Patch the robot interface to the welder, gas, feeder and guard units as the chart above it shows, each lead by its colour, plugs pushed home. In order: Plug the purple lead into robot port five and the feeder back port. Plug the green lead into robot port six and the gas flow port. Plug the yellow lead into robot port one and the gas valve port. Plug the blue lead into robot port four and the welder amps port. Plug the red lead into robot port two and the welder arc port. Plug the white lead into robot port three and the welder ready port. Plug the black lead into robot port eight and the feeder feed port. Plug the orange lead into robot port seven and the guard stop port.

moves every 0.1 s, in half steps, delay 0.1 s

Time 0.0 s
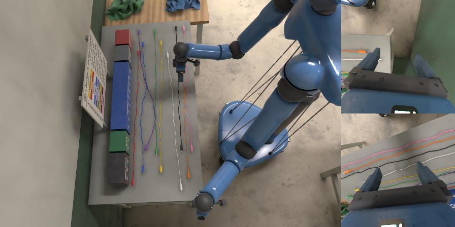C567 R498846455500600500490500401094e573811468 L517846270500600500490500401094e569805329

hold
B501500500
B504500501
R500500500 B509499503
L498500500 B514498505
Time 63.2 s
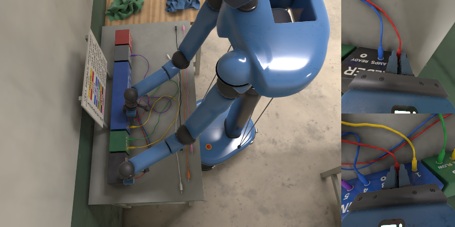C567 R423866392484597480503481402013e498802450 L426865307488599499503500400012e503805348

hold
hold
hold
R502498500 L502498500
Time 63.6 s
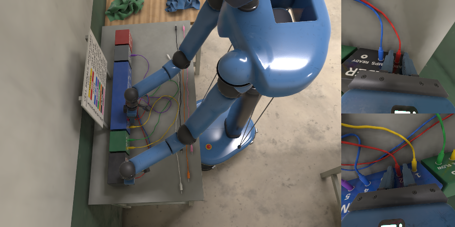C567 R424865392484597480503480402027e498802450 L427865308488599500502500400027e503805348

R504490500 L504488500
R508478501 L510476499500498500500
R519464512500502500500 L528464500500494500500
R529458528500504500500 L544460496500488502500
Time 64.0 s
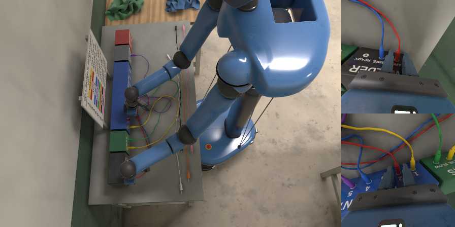C567 R427860394484597480502480402027e501804451 L431859307488599499506500400027e506807349

R535470553502510500500 L558472493500478502500
R539488575502514500500 L563490490500470502500
R540498589504518500500 L561500491500466500500
R540500595504522502500 L555502491500464500500
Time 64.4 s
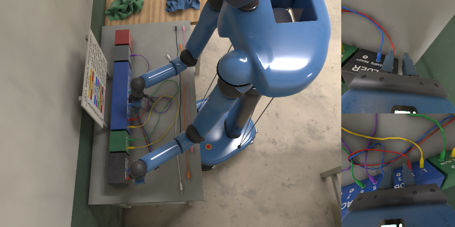C567 R435856410482597484491482402027e511812460 L445857305487599496528500404027e515812352

R541502597506526501500 L549504490500462502500
R542504595506528499500 L545502492500462502500
R540502595506530497500 L545502492498462500500
R543502597506532497500 L543502492498462500500
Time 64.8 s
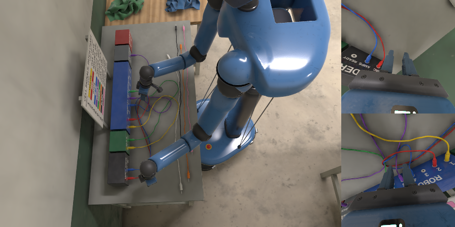C567 R443857429479597491473485405027e524818471 L454857303487599492552500415027e523816356

R543502597508534499500 L543500492498464502500
R541504597508534499500 L543500492498464502500
R541504597506534497500 L543502492500462500500
R540502595506534497500 L541502492500462500500
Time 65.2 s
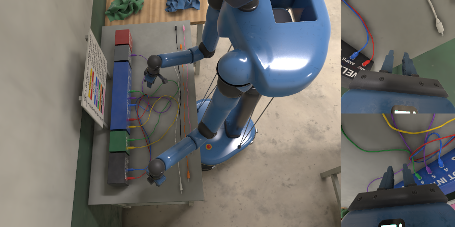C567 R453857450479598500450489414027e537820479 L463857302489599488574500433027e529818359

R540502595508534497500 L541502492498464500500
R543502597508534497500 L543500492498464500500
R543504597506532497500 L543500492498462500500
R541506597506532495500 L543502492498462500500
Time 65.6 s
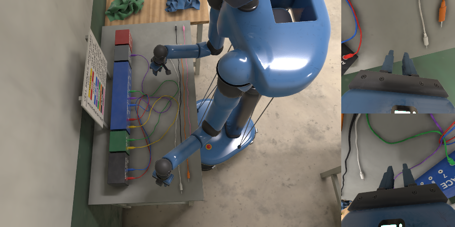C567 R462858471482598509430494429027e548820482 L473858300492598484590500457027e534819362

R541508597506532495500 L545504492496464500500
R540512595506530497500 L545506490496464500500
R540518591506526497500 L549512490498464500500
R538520585504522496500 L553518489498464500500
